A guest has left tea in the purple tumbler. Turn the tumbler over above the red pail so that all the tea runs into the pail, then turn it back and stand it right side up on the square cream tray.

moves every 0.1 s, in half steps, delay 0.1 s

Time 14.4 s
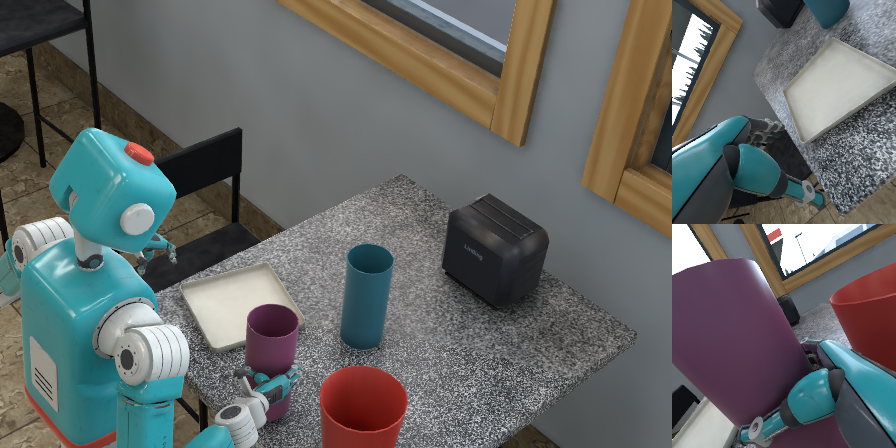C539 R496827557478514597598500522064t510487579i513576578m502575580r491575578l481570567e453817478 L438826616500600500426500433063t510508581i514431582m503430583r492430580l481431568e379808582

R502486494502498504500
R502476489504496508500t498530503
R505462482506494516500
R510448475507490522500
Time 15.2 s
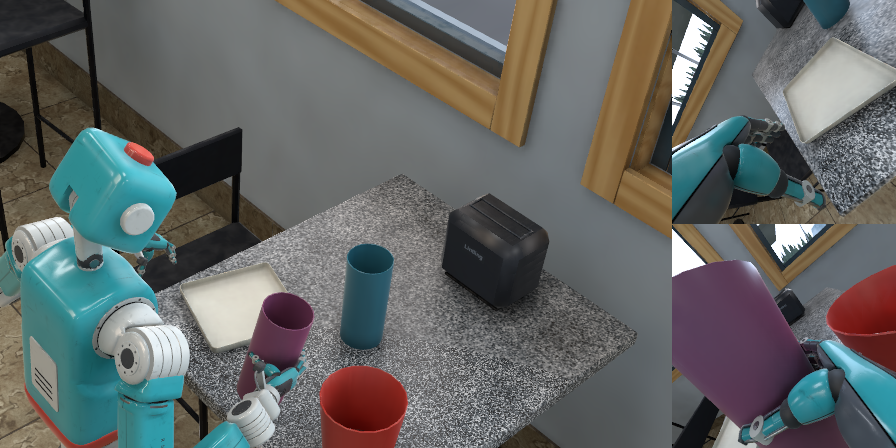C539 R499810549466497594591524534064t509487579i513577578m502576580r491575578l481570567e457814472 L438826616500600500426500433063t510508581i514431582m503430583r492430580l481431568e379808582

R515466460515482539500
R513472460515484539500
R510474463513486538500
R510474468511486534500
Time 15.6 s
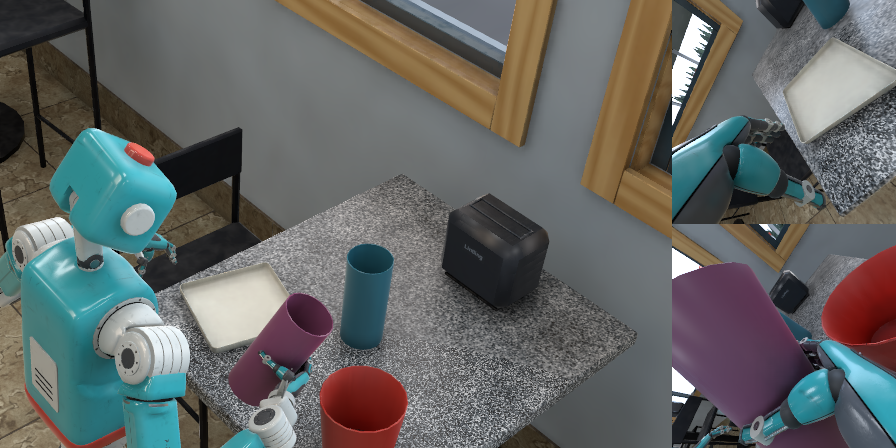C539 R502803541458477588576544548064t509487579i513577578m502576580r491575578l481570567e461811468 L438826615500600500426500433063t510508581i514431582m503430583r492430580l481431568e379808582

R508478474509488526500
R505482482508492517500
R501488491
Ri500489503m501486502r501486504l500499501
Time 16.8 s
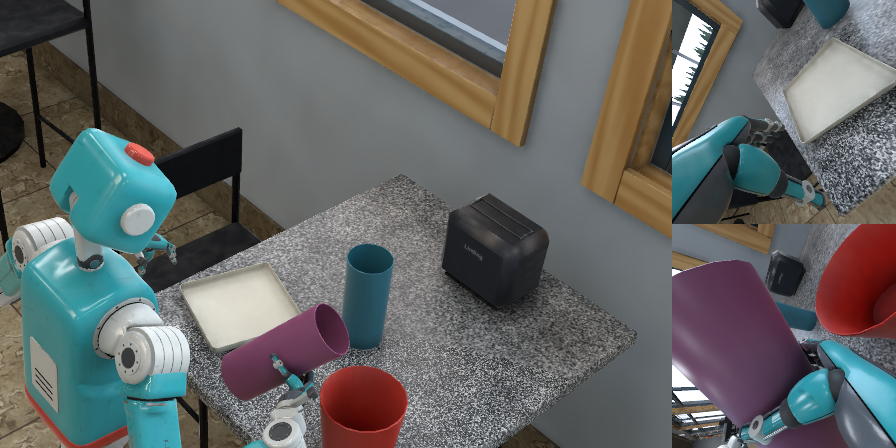C539 R505799535464457583557560556064t510487579i513576578m502576580r492575579l481568568e461810467 L438826615500600500426500433063t510508581i514431582m503430583r492430580l481431568e379808582

R502500497503500541500
R504496498504500544500t498530503l500496502
R506494499503500541500
R503490499503500538500
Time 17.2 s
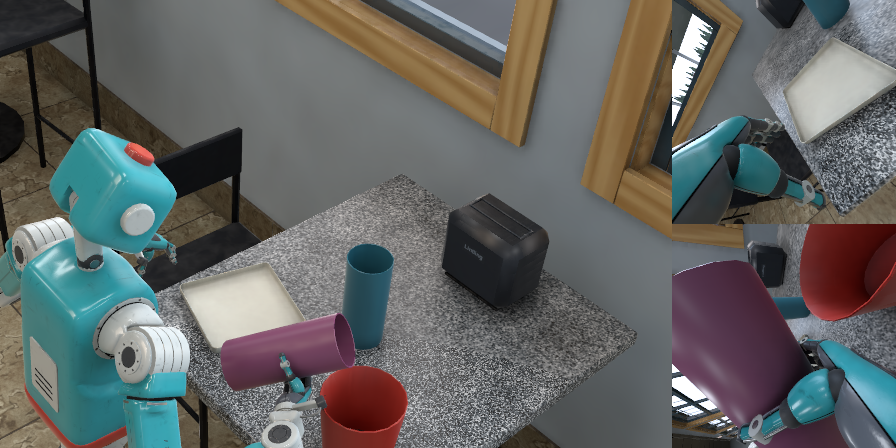C539 R506799535480446582537573558064t511487579i513576578m502576580r492575579l481568568e462808465 L438826615500600500426500433063t510508581i514431582m503430583r492430580l481431568e379808582

R501486498504500537500
R501484498502500536500
R504484498502500533500t501541500i500477505m500487501r500492502l500501499
R506484499503500531500
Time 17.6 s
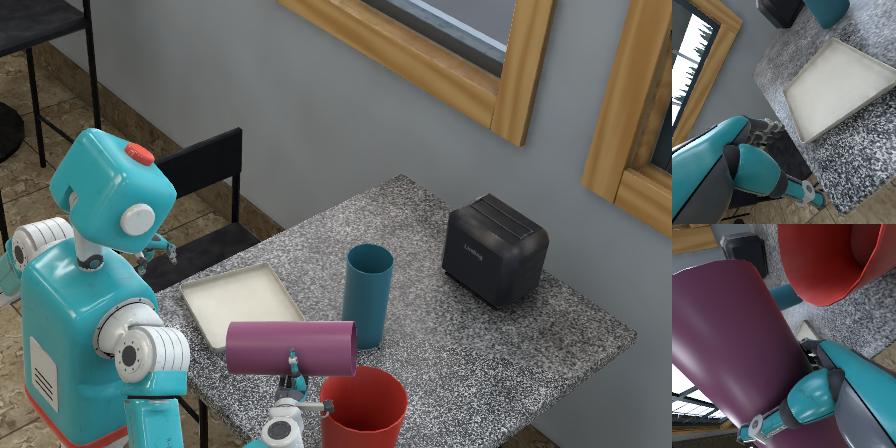C539 R507796535495441581517579559064t511487579i513576578m502576580r492575579l481568568e464805462 L438826615500600500426500433063t510508581i514431582m503430583r492430580l481431568e379808582

R506484499503500531500
R507482497502500533500
R507482497502500533500
R508480498504500534500m501486502r501492502
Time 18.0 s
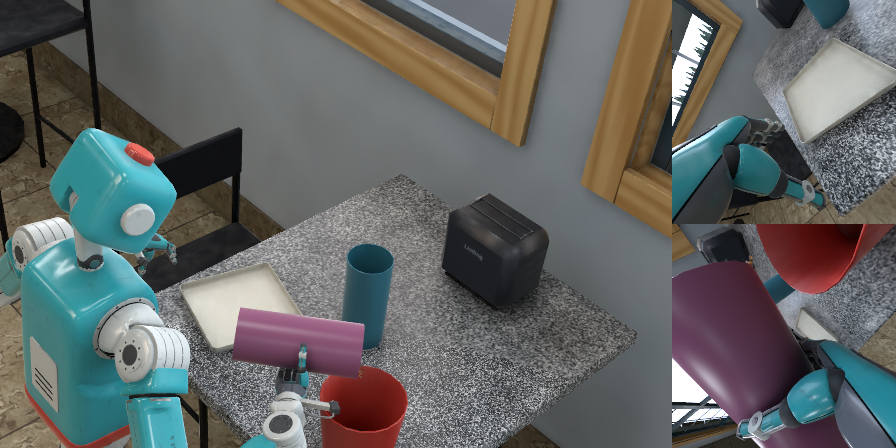C539 R510793535509440580498580560064t512489580i513577578m502577580r491576578l481570566e467801459 L438826615500600500426500433063t510508581i514431582m503430583r492430580l481431568e379808582

R511480498504500537500
R516480498503500541500
R518478498503500546500
R519478496503500548500
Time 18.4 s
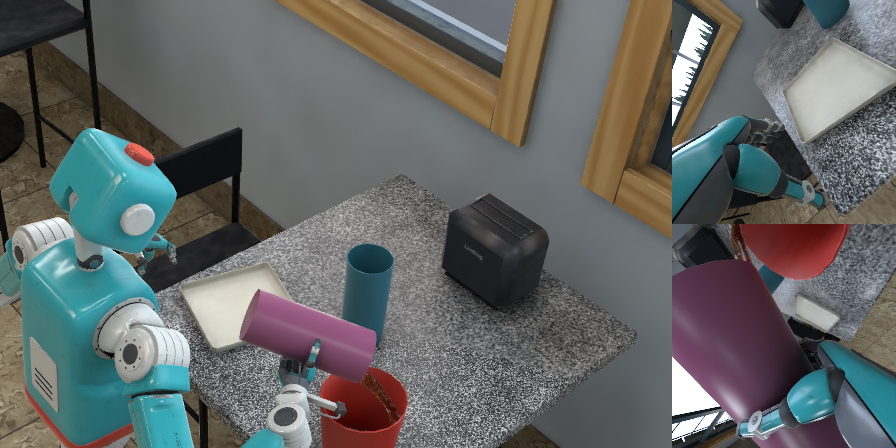C539 R513789534526444578475574562064t513489580i513577578m502577580r492576577l481570567e472796457 L438826615500600500426500433063t510508581i514431582m503430583r492430580l481431568e379808582

R521480497504500551500
R524480497504500551500
R527482496505500549500
R524486497504502544500
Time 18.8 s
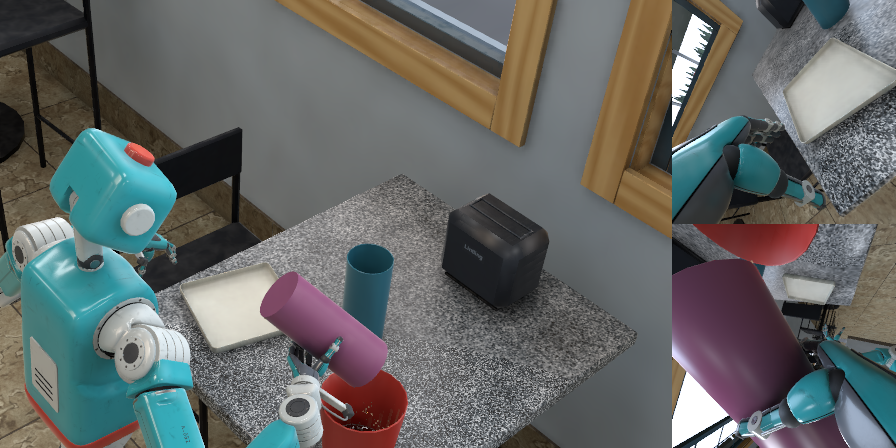C539 R519785534545455577450558564064t513489580i513577578m502577580r492576577l481570567e477790456 L438826615500600500426500433063t510508581i514431582m503430583r492430580l481431568e379808582

R521488497503500538500
R514492497503500528500
R508494498502500518500
hold
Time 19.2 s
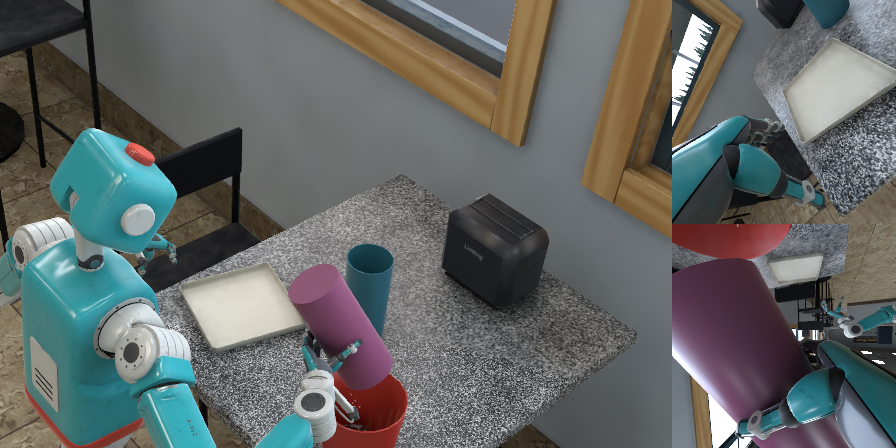C539 R524784533556467576437543565064t513489580i513577578m502577580r492576577l481569567e480787456 L438826615500600500426500433063t510508581i514431582m503430583r492430580l481431568e379808582

hold
R498498499
hold
hold
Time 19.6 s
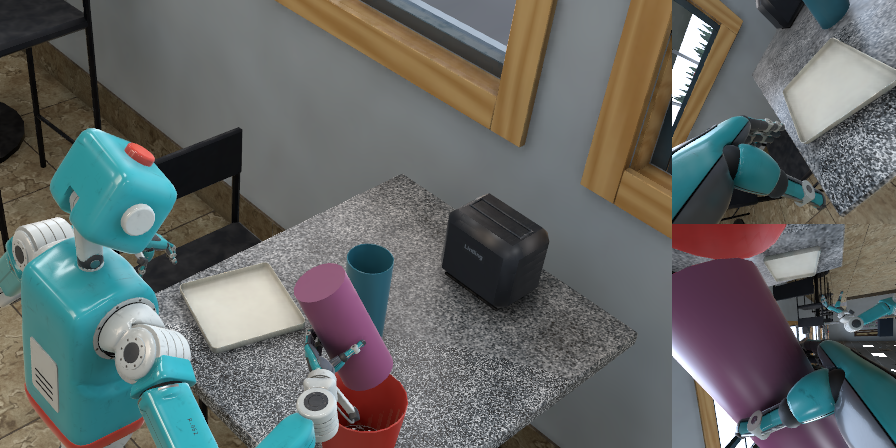C539 R524784533556468576436541565064t513489580i513577578m502577580r492576577l481569567e480787456 L438826615500600500426500433063t510508581i514431582m503430583r492430580l481431568e379808582

hold
hold
R496498499
hold
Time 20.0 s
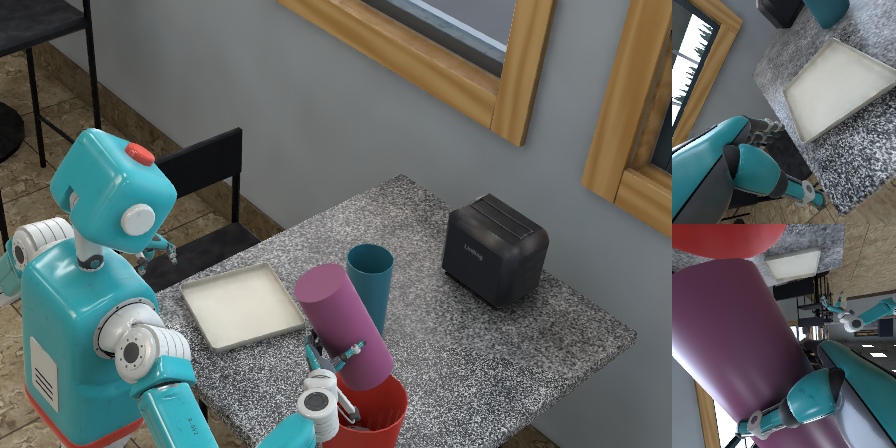C539 R524784533556467576436541565064t513489580i513577578m502577580r492576577l481569567e480787456 L438826615500600500426500433063t510508581i514431582m503430583r492430580l481431568e379808582

hold
hold
hold
hold
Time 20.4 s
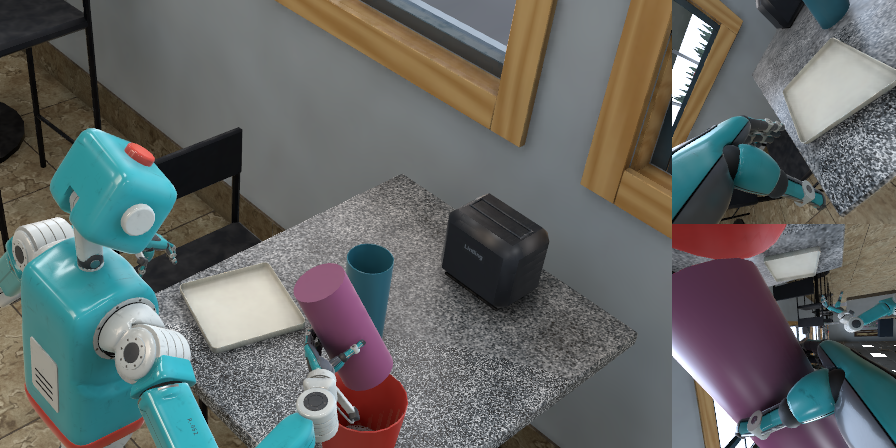C539 R524784533556468576436541565064t513489580i513577578m502577580r492576577l481569567e480787456 L438826615500600500426500433063t510508581i514431582m503430583r492430580l481431568e379808582

hold
hold
hold
hold
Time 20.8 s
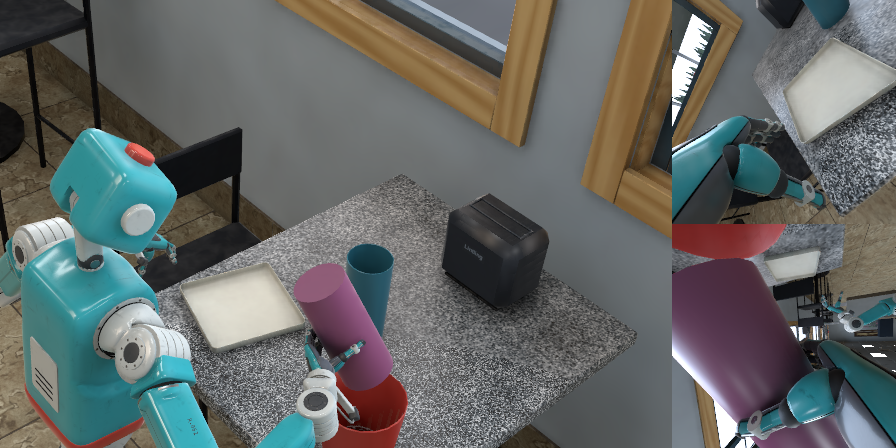C539 R524784533556467576436541565064t513489580i513577578m502577580r492576577l481569567e480787456 L438826615500600500426500433063t510508581i514431582m503430583r492430580l481431568e379808582

R493500500498500492500
R487500501498500482500
R480500501499500470500
R474504502497500459500
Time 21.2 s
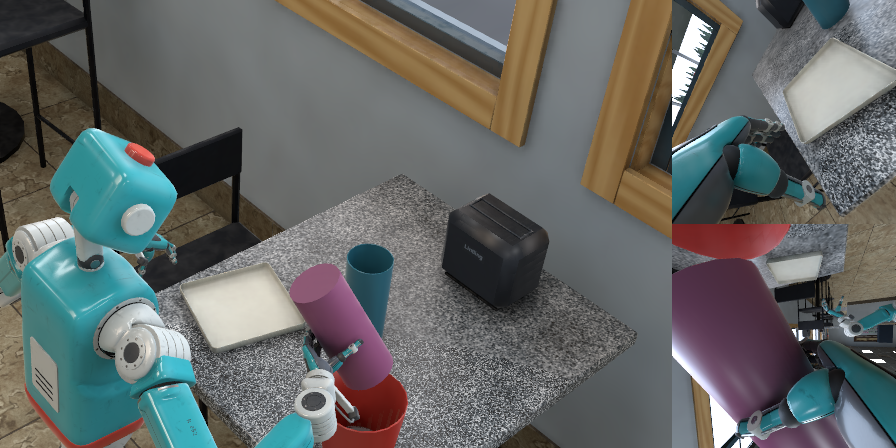C539 R523784534553463576440547565064t513489580i513577578m502577580r492576577l481569567e479789456 L438826615500600500426500433063t510508581i514431582m503430583r492430580l481431568e379808582

R470510501495500451500t497539499i501477505r500492502
R467514502495500443500
R467518502496500442500
R469522503496500442500
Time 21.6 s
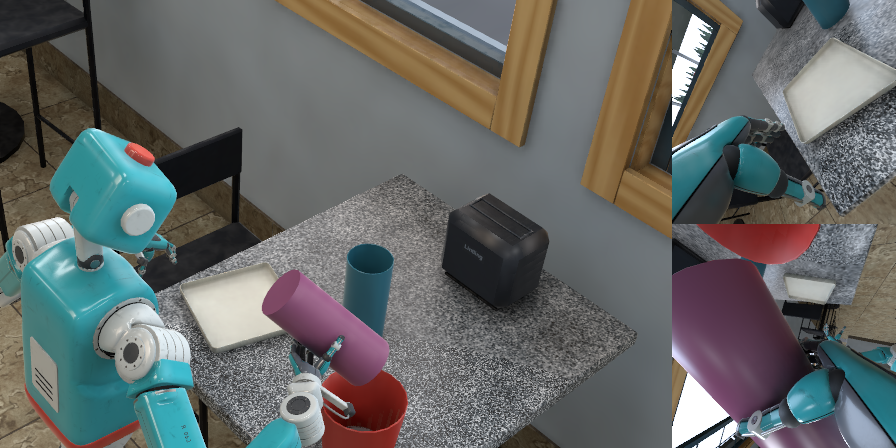C539 R516786534536448578463568563064t513489580i514577578m502577579r492576577l481570567e473795457 L438826615500600500426500433063t510508581i514431582m503430583r492430580l481431568e379808582

R471524504494500441500
R473524508494498441500
R475526519496498442500
R475528534496500442500
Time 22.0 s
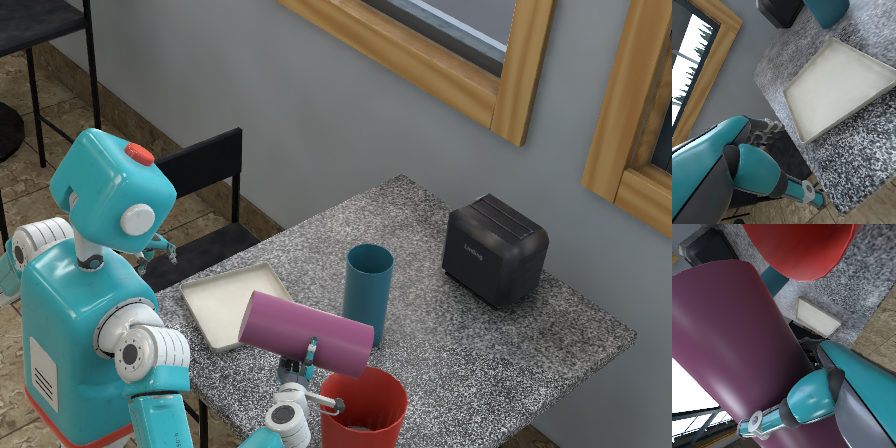C539 R510791536511441580495580560064t512489580i514578578m502577579r492576577l481570566e468802460 L438826615500600500426500433063t510508581i514431582m503430583r492430580l481431568e379808582

R472528556496500442500
R470526576498498443500
R468524590497498444500t499539500i500477506l501500500
R466524596495500443500
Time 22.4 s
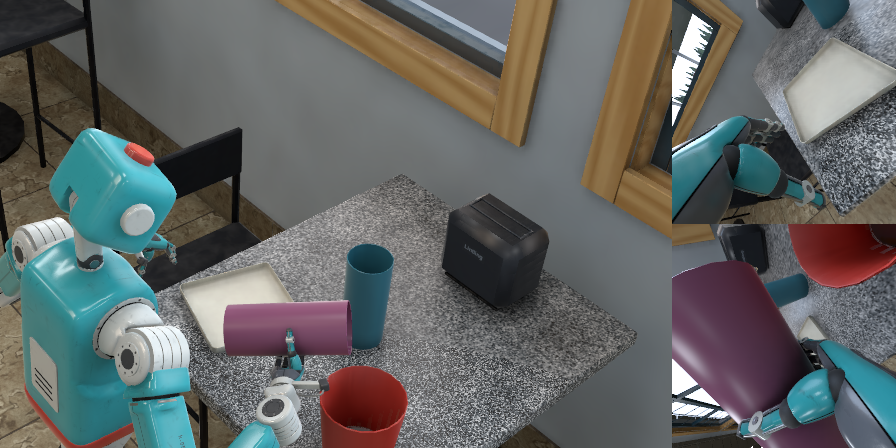C539 R503798550485443581529576559064t512489580i514578578m502577579r492577577l481570566e472809470 L438826615500600500426500433063t510508581i514431582m503430583r492430580l481431568e379808582

R467522598495500443500
R466520600497498444500
R465520602498498443500t501539500i499477506l499499501
R463522601497500444500
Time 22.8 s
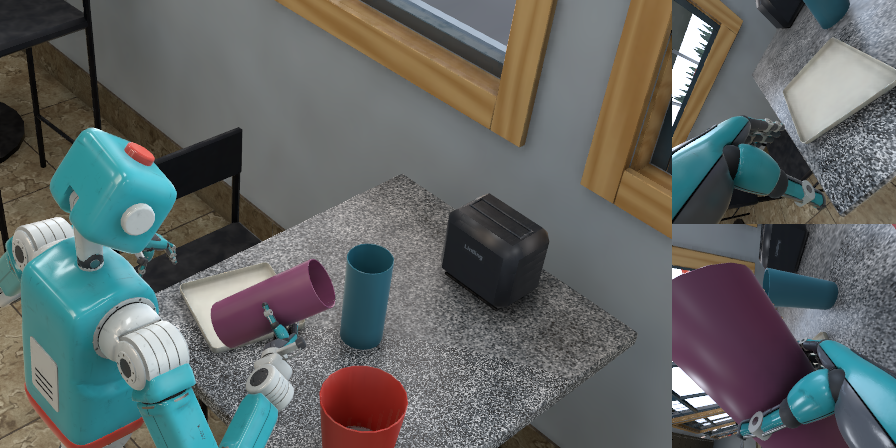C539 R496803571463456582557559557064t512488580i514577578m502577579r491576577l482570566e477815486 L438826616500600500426500433063t510508581i514431582m503430583r492430580l481431568e379808582

R464526599497500444500
R462530598496500446500
R464534596496500446500
R466538593496498449500
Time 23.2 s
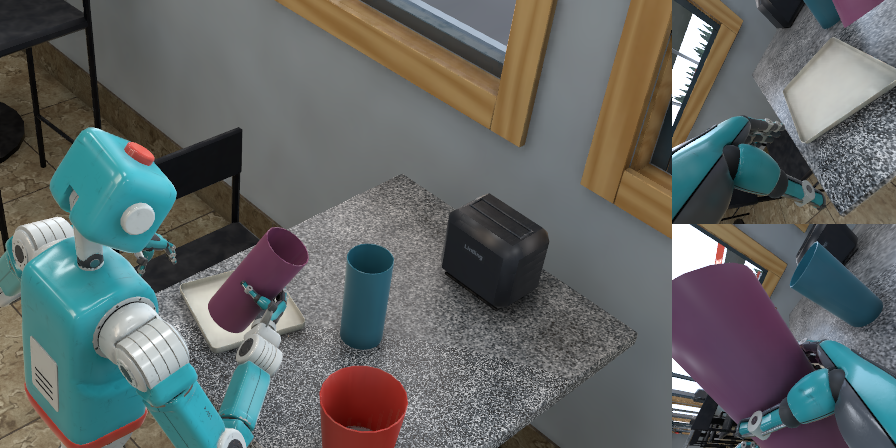C539 R487809593448477582576532557064t513489580i513578578m502577579r491576577l481570567e477817505 L438826616500600500426500433063t510508581i514431582m503430583r492430580l481431568e379808582

R468542582497498454500
R473542571498500460500
R481536557498502467500
R485528543498502474500
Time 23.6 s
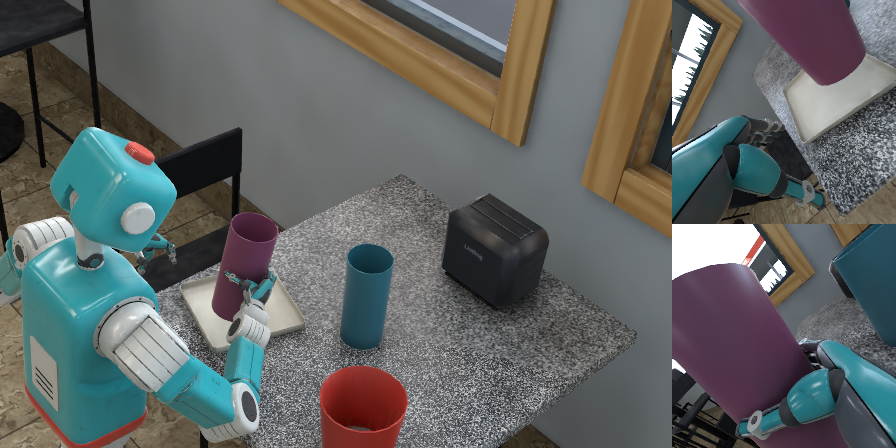C539 R480819611443497582582506557064t513489580i513578578m502577580r491576577l481570567e482810522 L438826616500600500426500433063t510508581i514431582m503430583r492430580l481431568e379808582

R487520530498500482500
R492512516499500487500t498539499i501478505m501487502
R497504505
hold
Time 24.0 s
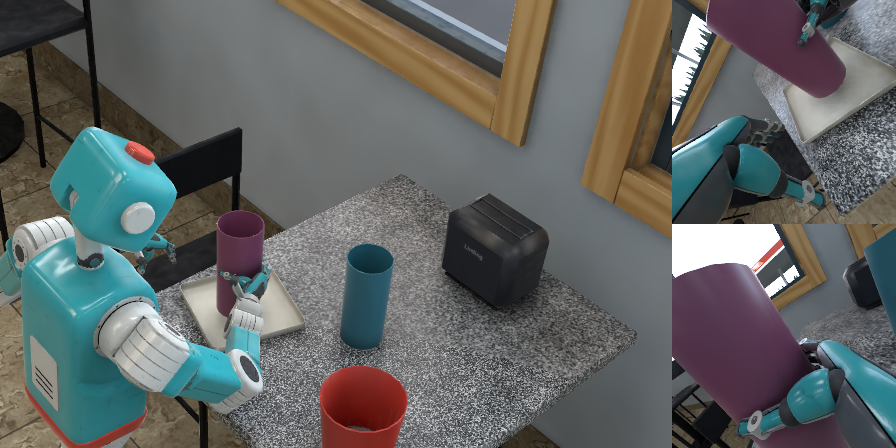C539 R478823617443505582582496557064t513489580i513578578m502577579r491576577l481570567e480807528 L438826616500600500426500433063t510508581i514431582m503430583r492430580l481431568e379808582

hold
hold
hold
R499496494
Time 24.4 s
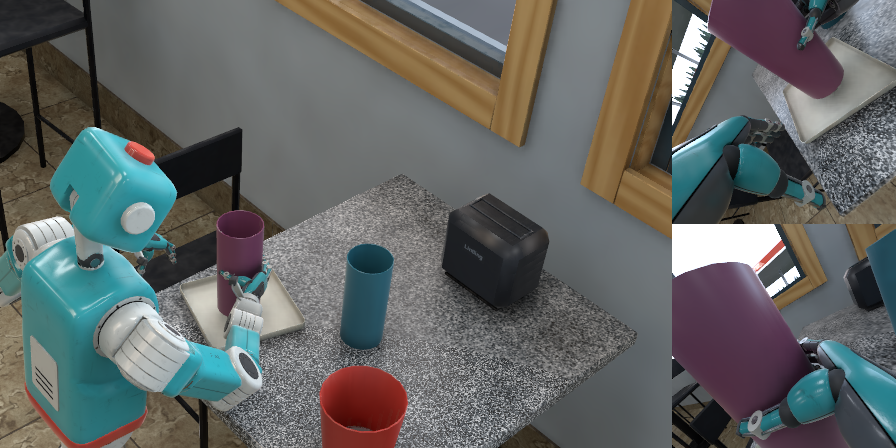C539 R478823617443505582582496557064t513489580i513578578m502577579r491576577l481570567e480807528 L438826616500600500426500433063t510508581i514431582m503430583r492430580l481431568e379808582

R500496493
hold
Rt498538500r501491503l501499501
hold
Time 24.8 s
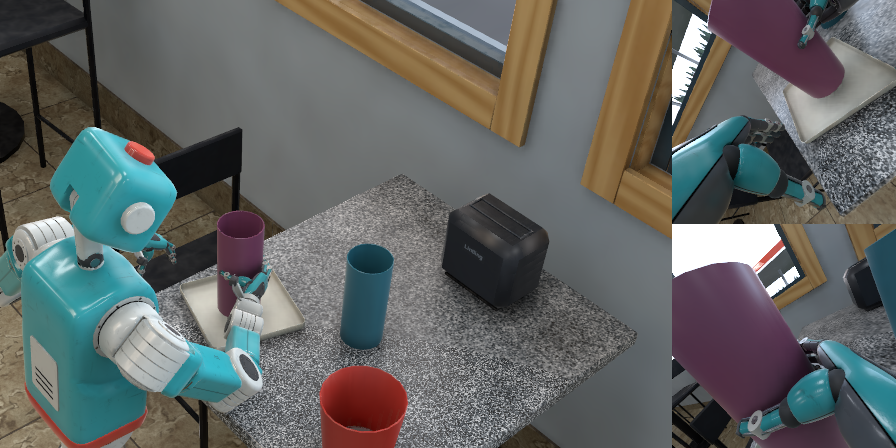C539 R479823617443505582582496557064t513489580i513578578m502577579r491576577l481570567e480807528 L438826616500600500426500433063t510508581i514431582m503430583r492430580l481431568e379808582

hold
R498504496r501490503l500498501
R498512496
R498518496
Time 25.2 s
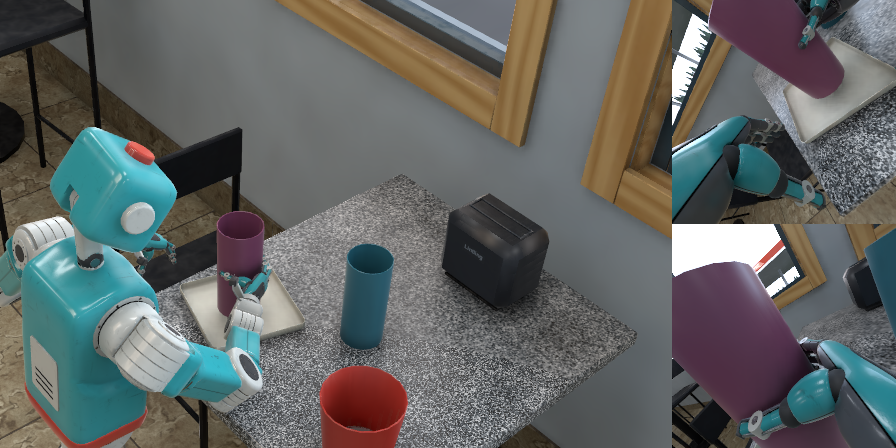C539 R478824617443505582582497557064t513488580i513577578m502577579r491576577l482569567e480807529 L438826616500600500426500433063t510508581i514431582m503430583r492430580l481431568e379808582

R499520497501500498500l500499500
R499518497l500501500
R499516494503500499500
R499510494
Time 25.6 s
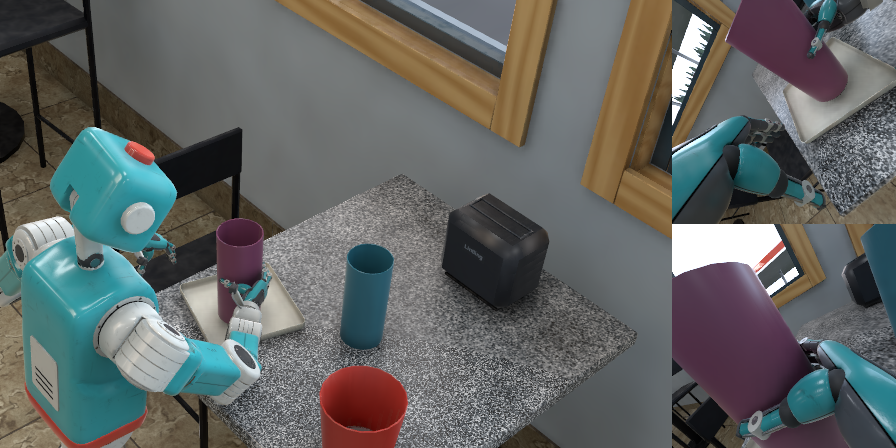C539 R478829617443504582582496557064t512488580i513577578m502577579r491576577l481570566e478805532 L438826616500600500426500433063t510508581i514431582m503430583r492430580l481431568e379808582

R499504494l500498501
R498500496
hold
Rl500501500
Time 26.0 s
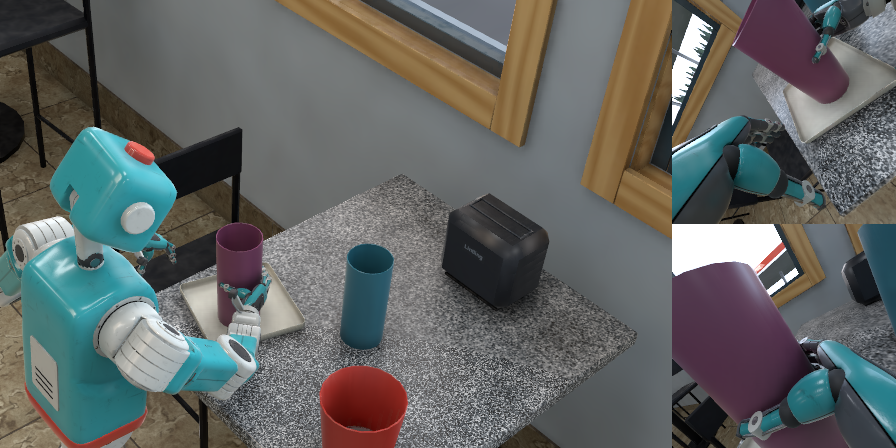C539 R478831617443504582582495557064t512488580i513577578m502577580r491576577l481569567e477805533 L438826616500600500426500433063t510508581i514431582m503430583r492430580l481431568e379808582

hold
Rr500490503l500499500
Rt499529502i500484505m501490502r500492503l500499501
Rt499510502i500495502m500497501r500497501
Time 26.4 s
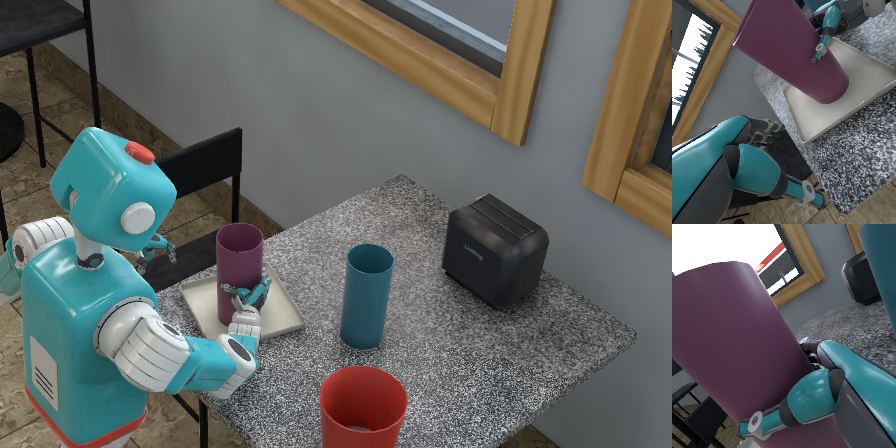C539 R478831617443504582582495557064t512488580i513577578m502577580r491576577l482570567e477805533 L438826616500600500426500433063t510508581i514431582m503430583r492430580l481431568e379808582

Rt500499499i500501499m500501499r500501499l500501499
Rt500497498i500503498m500503498r500503498l500504497
Rt499495497i500504497m500504496r500505497
Rt499489492i500510492m501511491r501509493l498514486
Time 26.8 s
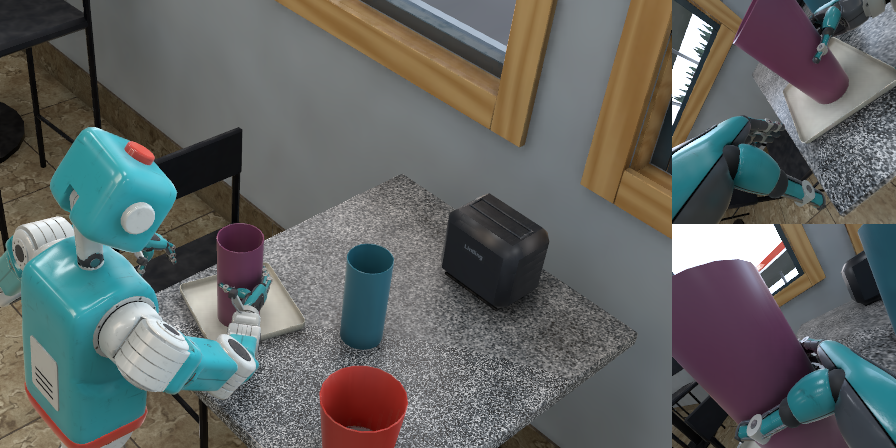C539 R478831617443504582582495557064t512486578i513580576m502579578r491579576l482572566e477805533 L438826616500600500426500433063t510508581i514431582m503430583r492430580l481431568e379808582

Rt497489490i501507494m501508493r501508494l498511489
Rt498493493r501506495
Rt499498497m500501499
Rr500501499
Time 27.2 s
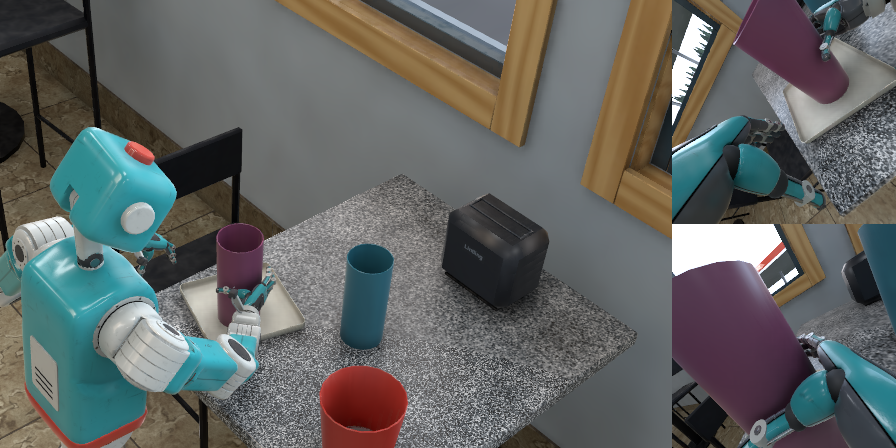C539 R478831617443504582582495557064t510475570i514588570m503588570r492588569l480583554e477805533 L438826616500600500426500433063t510508581i514431582m503430583r492430580l481431568e379808582

hold
R503498488
R511498481
R517496471
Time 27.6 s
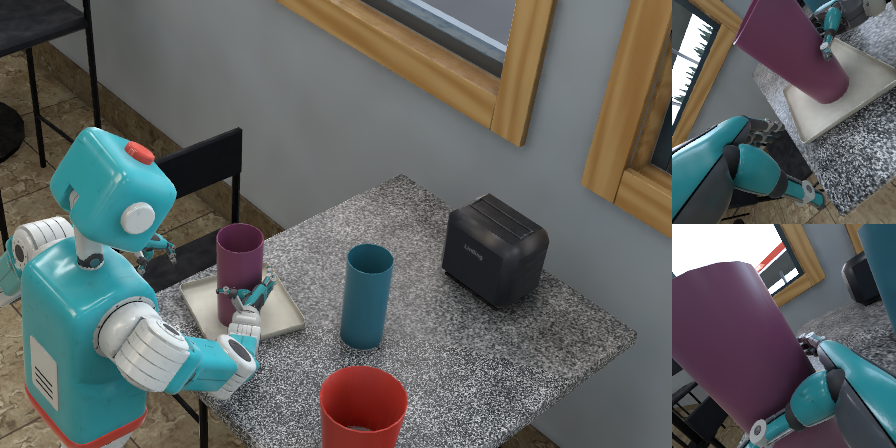C539 R479831616443504582582495557064t510475569i514588569m502588570r492588569l480583554e479806531 L438826616500600500426500433063t510508581i514431582m503430583r492430580l481431568e379808582

R522490464
R527476453
R530464448
R530458448
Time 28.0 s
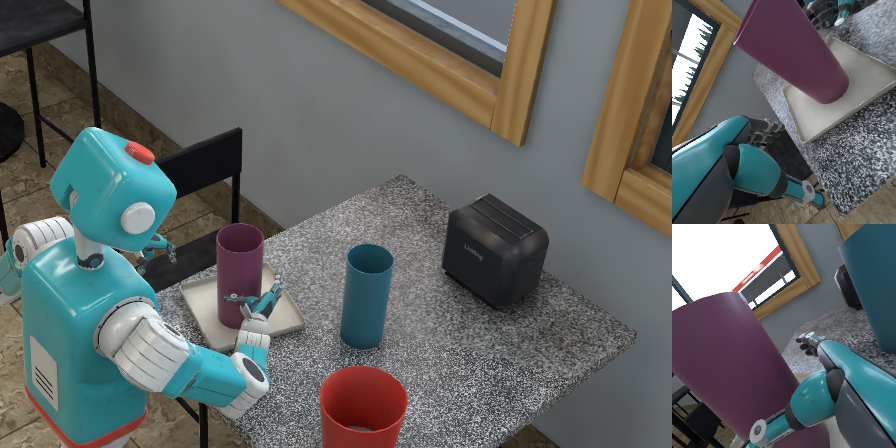C539 R485828608443504582582495557064t510475569i514588569m502588570r492588569l480583554e486808519 L438826616500600500426500433063t510508581i514431582m503430583r492430580l481431568e379808582

R528458456
R521466466
R512476475
R506486485
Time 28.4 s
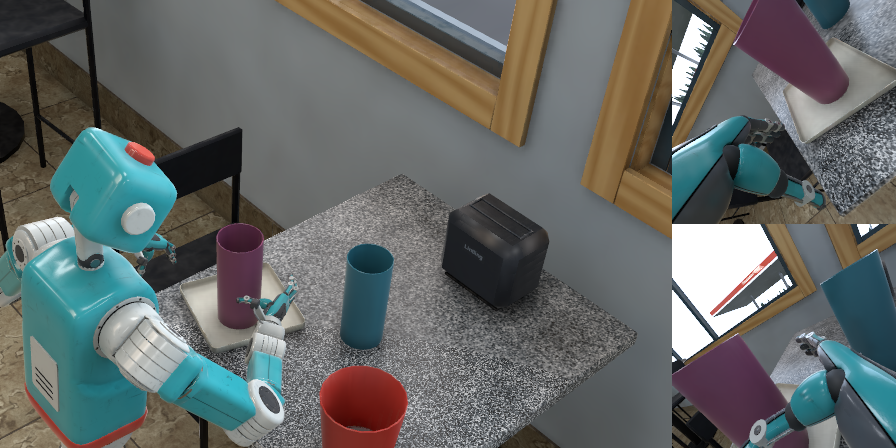C539 R490820600443504582582495557064t510475569i514588569m502588570r492588569l480583554e491808510 L438826616500600500426500433063t510508581i514431582m503430583r492430580l481431568e379808582

hold
hold
hold
hold
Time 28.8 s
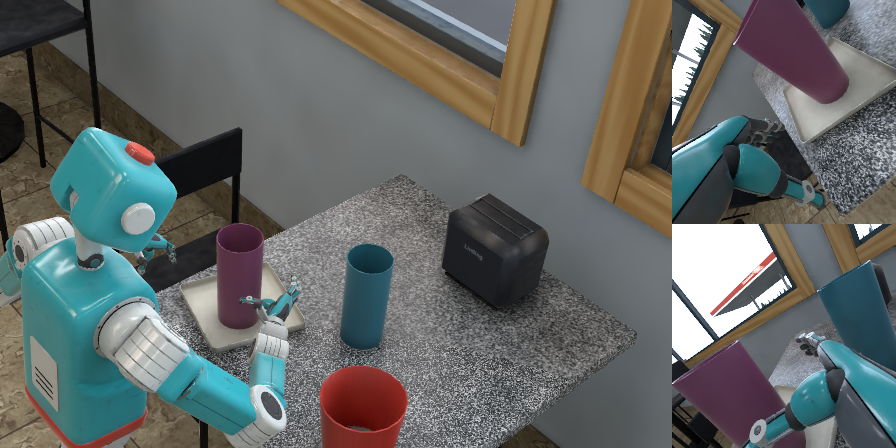C539 R491819599443504582582495557064t510475569i514588569m502588570r492588569l480583554e491807509 L438826616500600500426500433063t510508581i514431582m503430583r492430580l481431568e379808582

hold
R498498499
hold
hold
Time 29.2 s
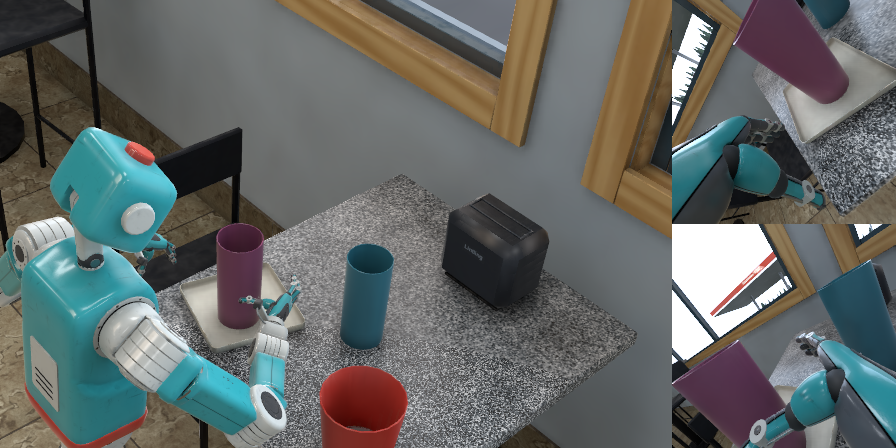C539 R491819599443504582582495557064t510475569i514588569m502588570r492588569l480583554e491807510 L438826616500600500426500433063t510508581i514431582m503430583r492430580l481431568e379808582

hold
hold
hold
hold
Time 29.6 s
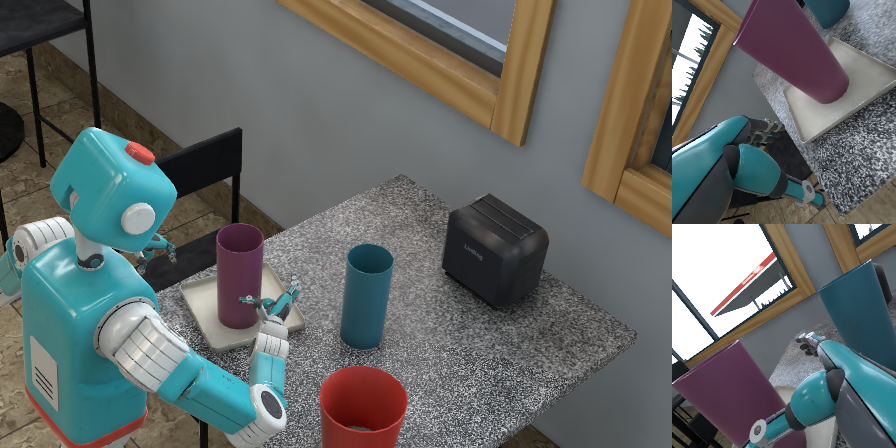C539 R491819599443504582582495557064t510475569i514588569m502588570r492588569l480583554e491807510 L438826616500600500426500433063t510508581i514431582m503430583r492430580l481431568e379808582

hold
hold
hold
hold
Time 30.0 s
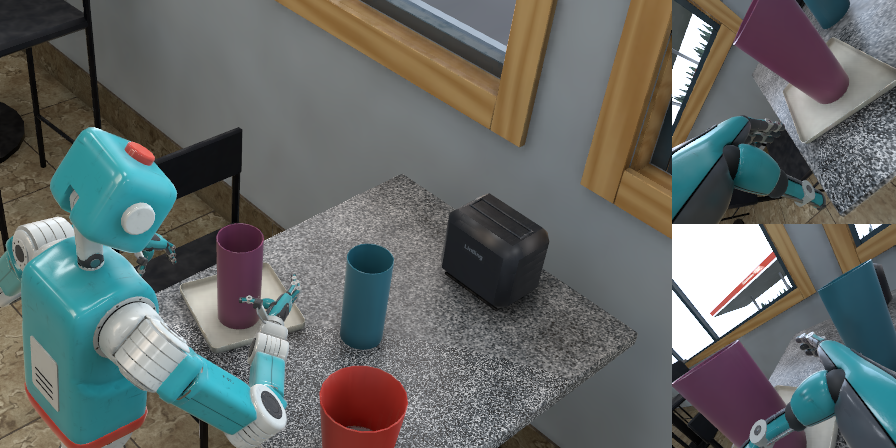C539 R491819599443504582582495557064t510475569i514588569m502588570r492588569l480583554e491807510 L438826616500600500426500433063t510508581i514431582m503430583r492430580l481431568e379808582

hold
hold
hold
hold
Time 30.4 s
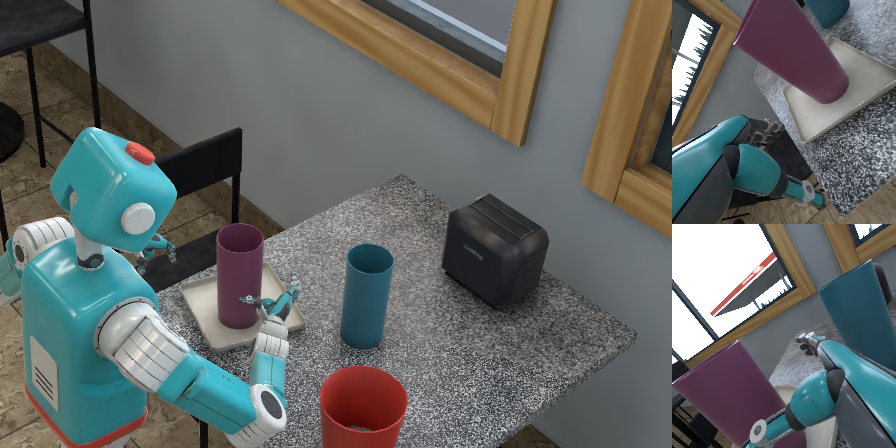C539 R491819599443504582582495557064t510475569i514588569m502588570r492588569l480583554e491807510 L438826616500600500426500433063t510508581i514431582m503430583r492430580l481431568e379808582

hold
hold
hold
hold
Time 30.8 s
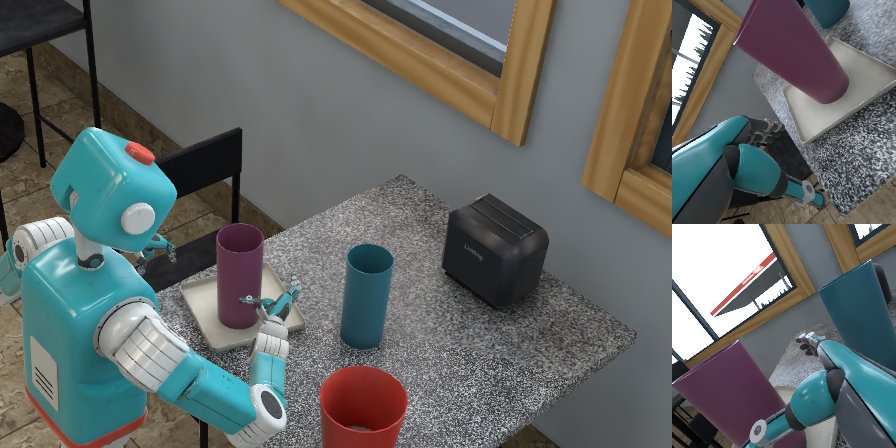C539 R491819599443504582582495557064t510475569i514588569m502588570r492588569l480583554e491807510 L438826616500600500426500433063t510508581i514431582m503430583r492430580l481431568e379808582

done
